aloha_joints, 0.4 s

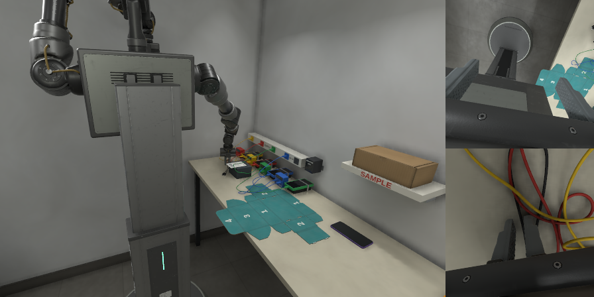R joints 42 43 -53 28 -48 -13 79, 513 -613 14, 19 -8 -98, -38 -92 0, 14. L joints 162 -3 -103 112 -31 57 -130, 260 -58 639, 0 0 -100, 0 -100 0, 110. Torso joints 913. Base. Camera -855 106 653, 85 -42 -32, -44 -90 3
[2.833, -0.058, -1.801, 1.958, -0.539, 0.987, -2.273, 1.00, 0.725, 0.755, -0.927, 0.492, -0.838, -0.220, 1.386, 0.13, 0.913, 0.000, 0.000, 0.000]

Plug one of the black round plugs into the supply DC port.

[2.833, -0.058, -1.802, 1.958, -0.539, 0.987, -2.274, 1.00, 0.735, 0.747, -0.931, 0.468, -0.846, -0.214, 1.376, 0.00, 0.913, 0.000, 0.000, 0.000]
